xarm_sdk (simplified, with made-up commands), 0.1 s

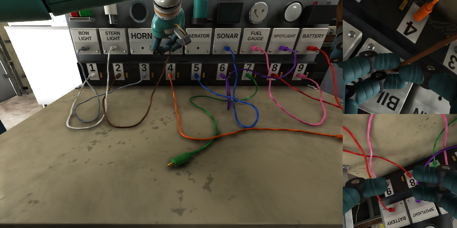R 499 -345 132, 68 0 -74, 28 93 25, 25, tips 0 -21 129, 12 21 131, -12 21 131. L 730 7 133, 76 -1 -65, -35 84 -42, 0, tips 0 8 127, 12 -8 129, -12 1 128. Base. Head 0 29. Camera 189 0 191, 88 0 -48, 0 -100 0
right.set_servo_cartesian([499.1, -344.6, 131.6, 161.1, 39.0, 151.3])
right.set_gripper_position(169)
right.move_thumb(0.0, -21.4, 129.4)
right.move_index(11.5, 20.7, 130.6)
right.move_middle(-11.5, 20.7, 130.7)
left.set_servo_cartesian([729.6, 7.2, 132.9, -147.3, 39.0, -135.0])
left.set_gripper_position(0)
left.move_thumb(0.0, 7.8, 126.9)
left.move_index(11.5, -7.9, 129.3)
left.move_middle(-11.5, 1.2, 127.8)
base.move(0.0, 0.0, 0.0)
head.move(-0.1, 28.6)

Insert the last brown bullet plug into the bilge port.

right.set_servo_cartesian([501.0, -345.0, 130.2, 161.2, 38.9, 151.4])
right.set_gripper_position(168)
right.move_thumb(0.0, -21.8, 129.5)
right.move_index(11.5, 21.3, 130.6)
right.move_middle(-11.5, 20.9, 130.8)
left.set_servo_cartesian([740.4, 6.4, 133.9, -146.8, 39.2, -134.8])
left.move_thumb(0.0, 4.8, 127.9)
left.move_index(11.5, -6.9, 129.4)
left.move_middle(-11.5, -0.8, 129.8)
base.move(0.1, 0.0, 0.0)
